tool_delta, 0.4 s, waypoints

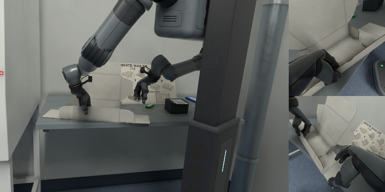R 4 288 1185, -10 99 -8, -45 2 89, 58, tips 17 9 124, 27 84 124, 6 85 124, -16 85 121. L -269 376 1172, 21 94 -26, -8 -25 -97, 0, tips 18 -40 121, 24 -55 123, 6 -55 122, -13 -53 121. Base. Camera 1224, 2 22 97, 100 -8 0

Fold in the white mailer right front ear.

R531461566499503496503t500498500i500502500m500501500r500501500 L498501509498500500500t503476489i499512495m500503499r500502500 B500500500
